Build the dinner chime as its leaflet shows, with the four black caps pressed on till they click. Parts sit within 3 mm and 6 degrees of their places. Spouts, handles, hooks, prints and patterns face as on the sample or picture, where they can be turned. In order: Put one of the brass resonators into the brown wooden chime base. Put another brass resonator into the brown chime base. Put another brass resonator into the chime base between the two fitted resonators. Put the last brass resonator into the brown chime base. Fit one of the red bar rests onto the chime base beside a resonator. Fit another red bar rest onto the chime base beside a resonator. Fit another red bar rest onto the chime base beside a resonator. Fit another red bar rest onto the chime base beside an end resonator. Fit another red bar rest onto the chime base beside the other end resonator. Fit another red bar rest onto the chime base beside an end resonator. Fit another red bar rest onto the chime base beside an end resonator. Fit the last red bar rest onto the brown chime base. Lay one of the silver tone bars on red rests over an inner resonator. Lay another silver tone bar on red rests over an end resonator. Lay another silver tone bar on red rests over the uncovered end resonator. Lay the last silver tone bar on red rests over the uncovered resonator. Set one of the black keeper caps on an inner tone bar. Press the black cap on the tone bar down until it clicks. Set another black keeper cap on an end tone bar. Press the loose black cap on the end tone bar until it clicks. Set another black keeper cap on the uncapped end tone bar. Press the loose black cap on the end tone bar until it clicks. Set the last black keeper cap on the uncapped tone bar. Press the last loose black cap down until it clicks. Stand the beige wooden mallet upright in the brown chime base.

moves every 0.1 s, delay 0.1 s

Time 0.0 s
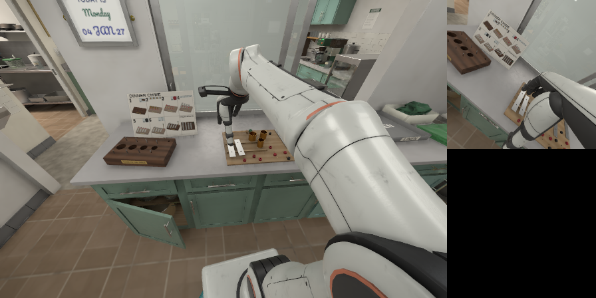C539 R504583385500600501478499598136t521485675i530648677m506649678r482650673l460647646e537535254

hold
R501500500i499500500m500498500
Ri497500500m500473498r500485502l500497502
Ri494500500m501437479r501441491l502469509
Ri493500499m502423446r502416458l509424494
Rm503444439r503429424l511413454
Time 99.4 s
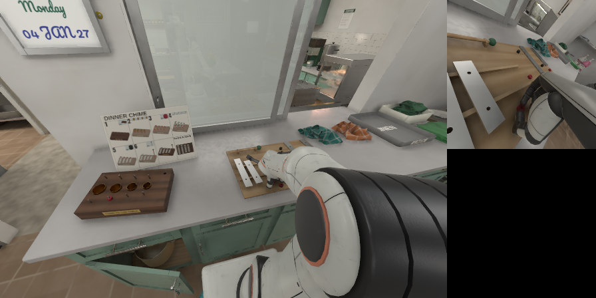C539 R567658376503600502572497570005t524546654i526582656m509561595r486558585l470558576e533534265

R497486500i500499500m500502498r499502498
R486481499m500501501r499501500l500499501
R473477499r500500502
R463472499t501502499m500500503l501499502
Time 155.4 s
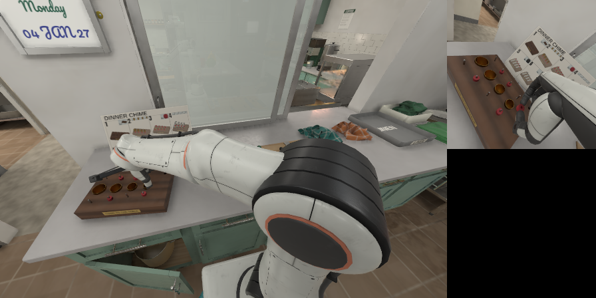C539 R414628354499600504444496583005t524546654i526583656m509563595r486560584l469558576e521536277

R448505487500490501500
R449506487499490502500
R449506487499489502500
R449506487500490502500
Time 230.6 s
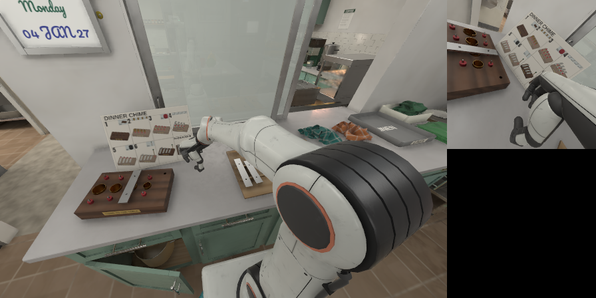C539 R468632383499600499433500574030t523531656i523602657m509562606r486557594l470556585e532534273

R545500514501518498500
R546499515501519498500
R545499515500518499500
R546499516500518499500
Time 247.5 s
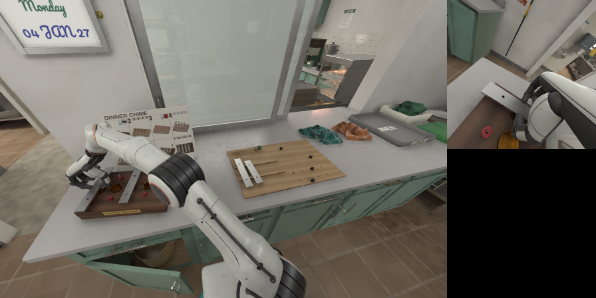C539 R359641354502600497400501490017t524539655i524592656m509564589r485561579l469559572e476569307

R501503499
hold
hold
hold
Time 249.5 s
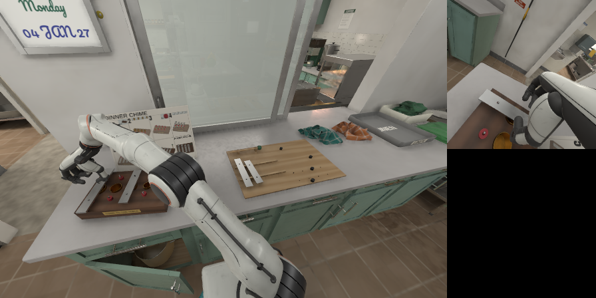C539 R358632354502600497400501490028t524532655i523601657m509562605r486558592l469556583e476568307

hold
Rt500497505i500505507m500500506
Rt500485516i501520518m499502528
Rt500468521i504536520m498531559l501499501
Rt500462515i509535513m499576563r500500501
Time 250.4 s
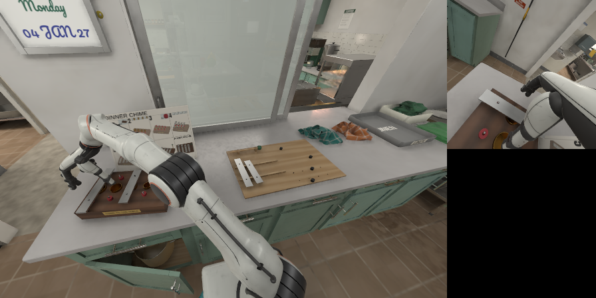C539 R358632354502600497400501490136t522486676i533646678m509645678r486557594l470555585e476568307

hold
R507498500t499508501i500495501m500494500
R514498500t500514501i500488501m500488500
R524498501t500516501i500487500m500487500
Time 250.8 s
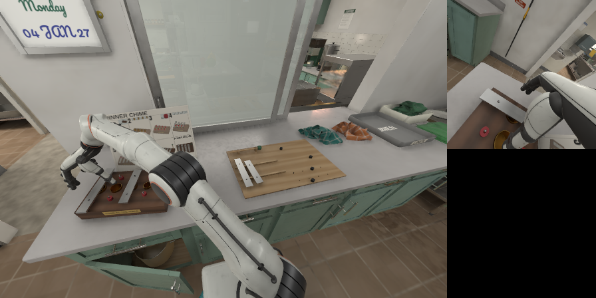C539 R361632354502600497400501490128t521493676i534642678m509642678r486557594l470555585e479565307

R534499501t500512500i500489499m500487500
R544498502500499500500t500512500i500489500m500487500
R551498503t500514500i500487500m500488500
R553498503500499500500t500514500i500487500m500488500
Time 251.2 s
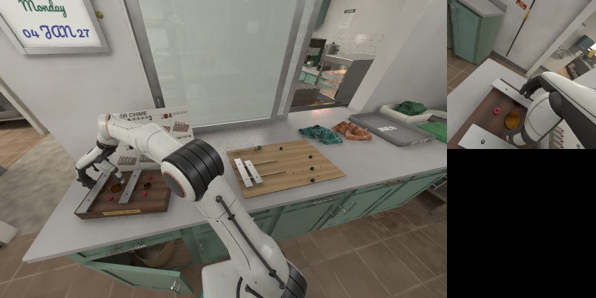C539 R379632356501600497401500490095t522509677i534626678m509626678r486557594l470555585e491553303

R553498503500498499500t500511500i500488500m500488500
R552498503t500501500i500498500m500498500
R553499504500498499500t500513499i499492500m500493499r500500497l501501497
R552499503500498499500t500501500i500496500m500496500r500500499l501500500
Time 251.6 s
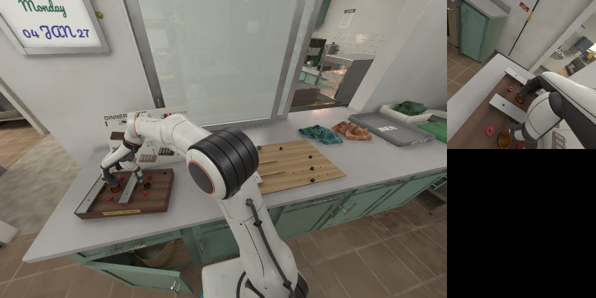C539 R401631357500600498401500487076t522519677i533616678m509617677r486557594l470556584e505544297

R552499503499498499500t500509500i500494500m500494500r500500499l500500499
R552498503499498499500t500496500i501500500m500499501r500500502l500500502
R553498504500498498500r500500501l500500501
R553499504500498498500i500501500
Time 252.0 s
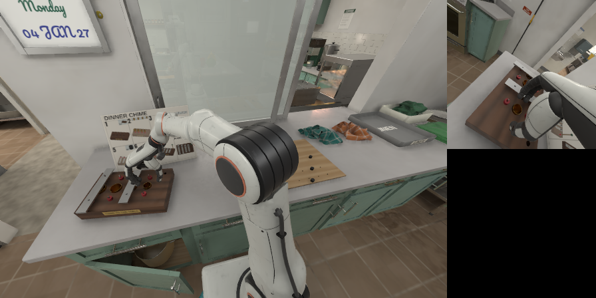C539 R424631359500600499401499485068t522522676i534612678m509612678r486557594l470556585e516539292

R552499505499498499500
R552499506499498499500
R553499507500498498500
R552499509500498498500
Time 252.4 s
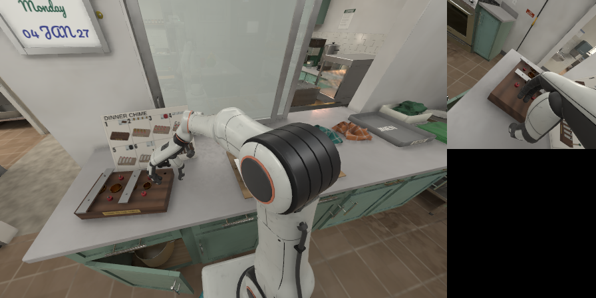C539 R446632362499600499402499482070t521521676i534612678m509612678r486557594l470556585e524537287

R552499510499498499500
R552499512499498499500
R551499513500498498500
R550499515500498498500
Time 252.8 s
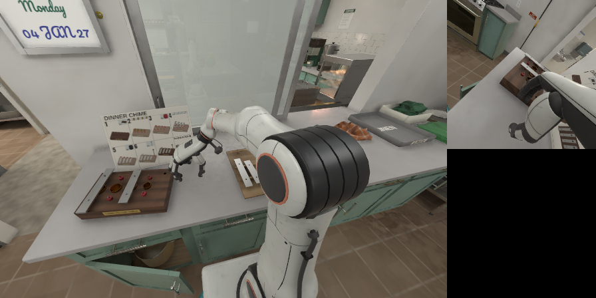C539 R469632367499600499402499480070t521521676i534612678m509612678r486557594l470556585e529536286

R551499516499498499500
R551499517499498499500
R549500518500498498500
R549500518500498498500
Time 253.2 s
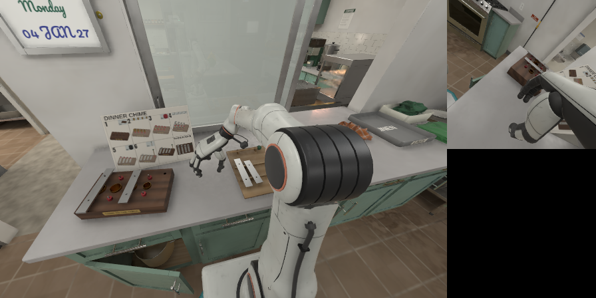C539 R490631374499600500403498477070t521521676i534612678m509612678r486557594l470556585e532537290

R551500518500498498500
R550499517500498499500
R551499518500498499500
R551500518
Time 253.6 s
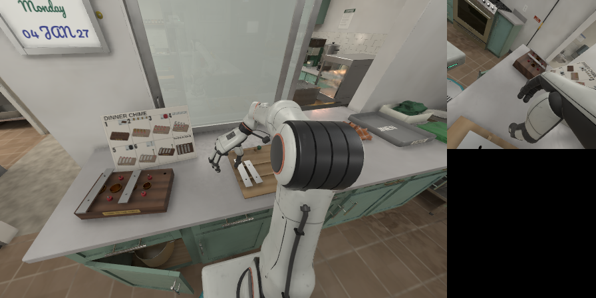C539 R512631382498600500403498474070t521521676i534612678m509612678r486557594l470556585e536539297

R549501517499498499500
R549503517500498499500
R549507518500498498500
R546513516
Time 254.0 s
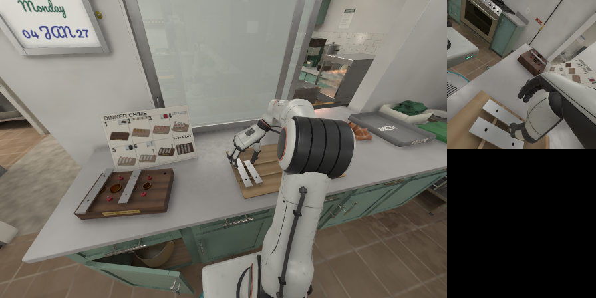C539 R533633389498600500404498472070t521521676i534612678m509612678r486557594l470556585e542543307

R541519514
R527523509500500499500
R515523505
R506516502
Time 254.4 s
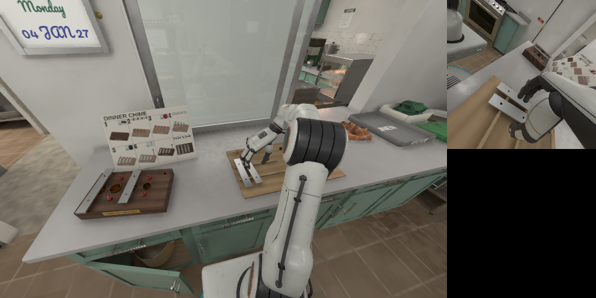C539 R545642394498600499404498471070t521521676i534612678m509612678r486557594l470556585e548549315

R502508500
hold
hold
hold
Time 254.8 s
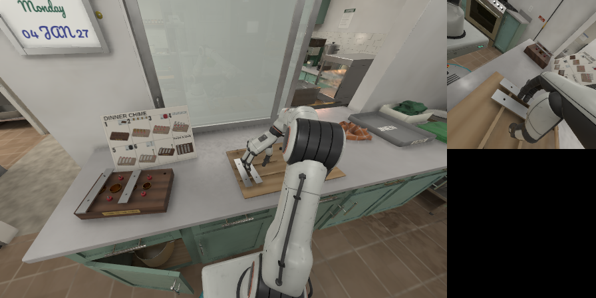C539 R546645394499600499404499471070t521521676i534612678m509612678r486557594l470556585e548549315

hold
hold
R499500499
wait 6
R500500498
R499503498
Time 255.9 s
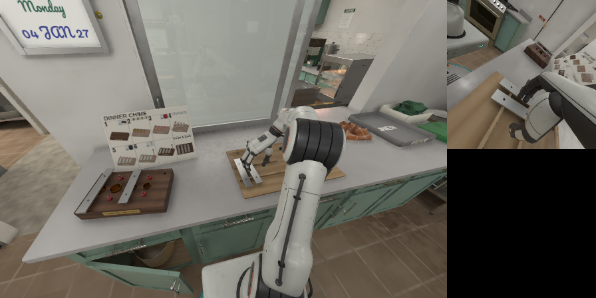C539 R546645394499600500404499471070t521521676i534612678m509612678r486557594l470556585e548549315

R499505499
R500505499
R500504499
R500504499
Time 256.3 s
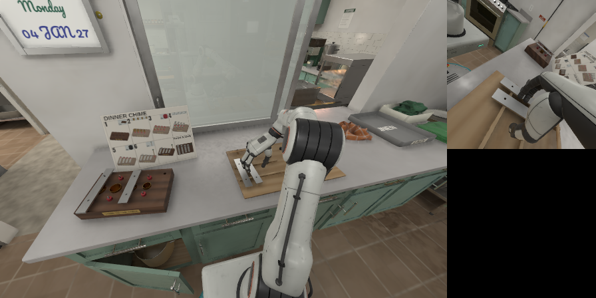C539 R546647394499600499404499471070t521521676i534612678m509612678r486557594l470556585e548549316

R500504499
R499503498
R498501498
R496500498
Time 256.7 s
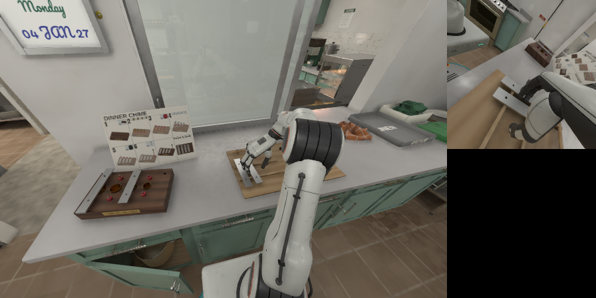C539 R545649394499600500404499471070t521521676i534612678m509612678r486557594l470556585e548550316

R495500497
R495499497
R495499498
R495499498
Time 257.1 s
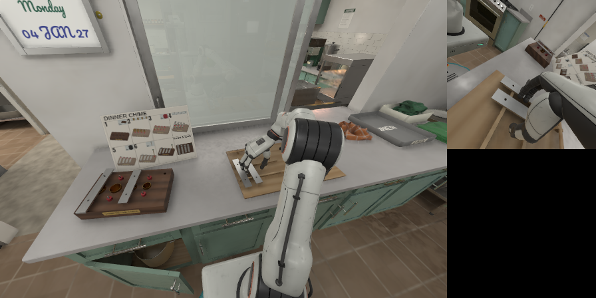C539 R543649393499600500404499471070t521521676i534612678m509612678r486557594l470556585e547549316

R495499497
R496499498
hold
hold
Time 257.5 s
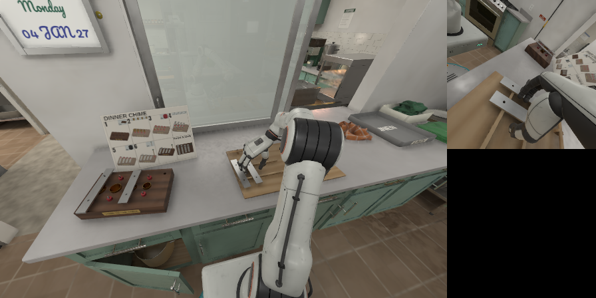C539 R541649393499600500404499471070t521521676i534612678m509612678r486557594l470556585e547549315

hold
R500501498t500505500i500495500m500495500
R500503498
R500504499t500505500i500495500m500495500
R500503499t500504500i500495500m500495500
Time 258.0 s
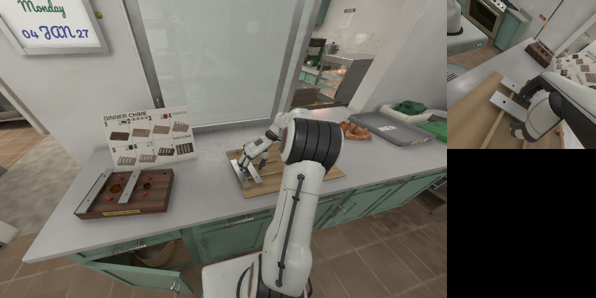C539 R541650392499600500404499471062t522525676i534608678m509608678r486557594l470556585e547549315

R500503499i500495500m500495500
R500503499t500503500i500495500m500495500
Rt500503500i500495500m500495500
Rt500503500i500495500m500495500
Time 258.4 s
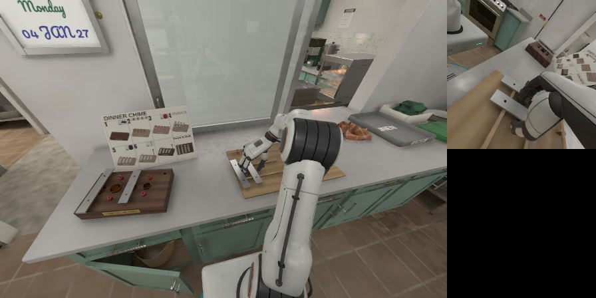C539 R541652392499600499404499471052t522528676i534602678m509601678r486557594l470556585e547549316

Rt500504500i500495500m500495500
Rt500504500i500495500m500495500
Rt499504500i500495500m500495500
Rt499504500i500495500m500495500
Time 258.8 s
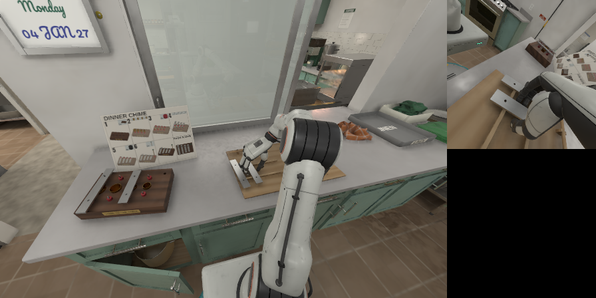C539 R541652392499600500404499471042t522533676i534595678m509595678r486557594l470556585e547549316

Rt500504500i500495500m500495500
Rt500504500i500495500m500495500
Rt500503500i500499500m500498500
Rt501518496i499493498m500492497r500500497l501500498
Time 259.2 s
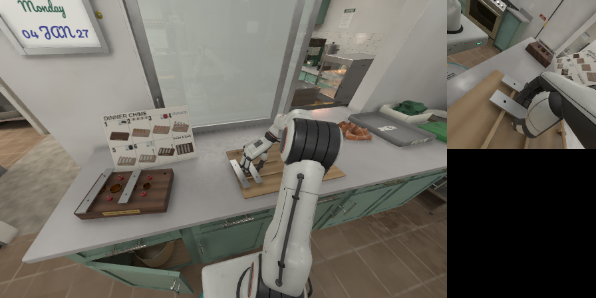C539 R541652393499600500404499471035t521534677i534591678m509591679r486557594l470556585e547549316

Rt503533490i498486495m499486493r500500496l501500496
Rt504539486i497482493m499482491r500500496
Rt504538487r500500496l501501496
Rt504539487i497480494m499481492r500500496l501501496
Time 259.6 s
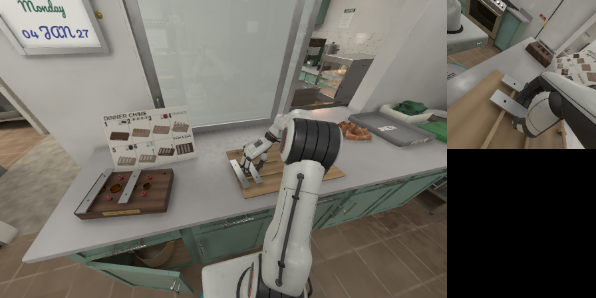C539 R541652392499600500404499471031t522538676i533590677m509590678r486557589l470556580e547549316

Rr500501496
R500496499r500501496l500501497
R500494499r500501496l500501497
R500491499
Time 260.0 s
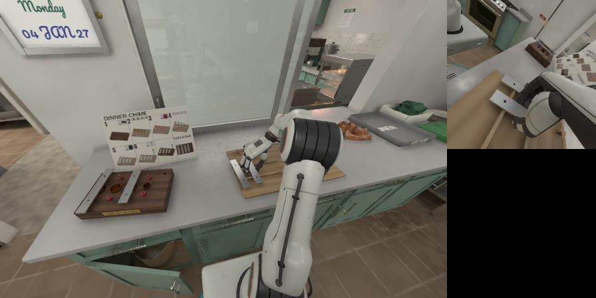C539 R541651393499600500404499471031t521538676i533590678m509590678r486557584l470558576e547549315

R500489499r500501496l500501497
R499487499
R494484497
R483479495r499502499l500501499
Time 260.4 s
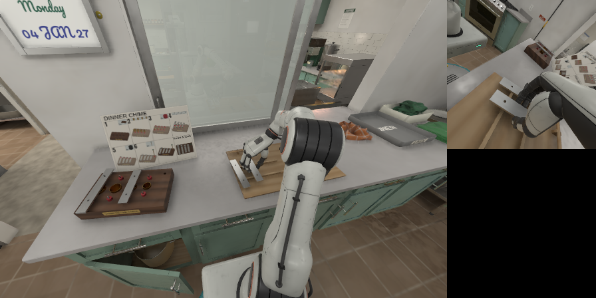C539 R540645392499600500404499471031t521538676i533590678m509590678r486558581l469559573e546547313

R472473493
R464468491500501500500
R460467489500502500500r500502499
R458468489500502501500
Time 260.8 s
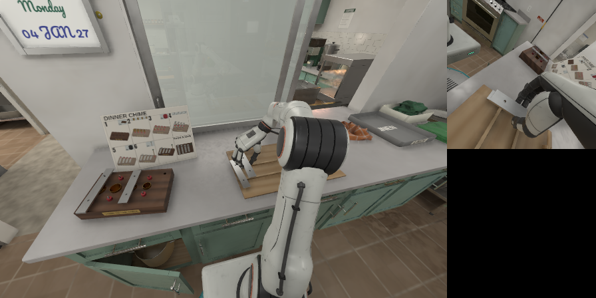C539 R526633389500600500404500473031t521538676i533590678m509590678r486560580l469559573e540542305

R456471489499502501500
R454476488499503501500
R453481488500503501500
R452485487500502502500
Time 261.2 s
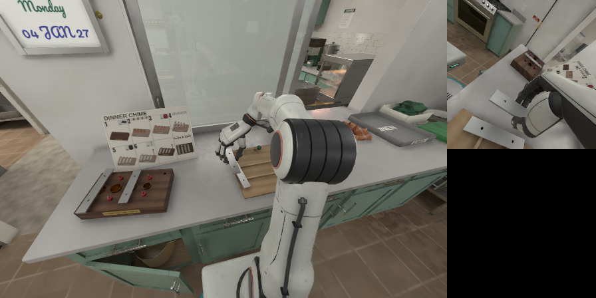C539 R506622384500600500403500476031t521538676i533590678m509590678r486561579l469559572e534539296

R450488487500502502500
R449493487500503501500
R449496487500503501500
R448497487500502502500
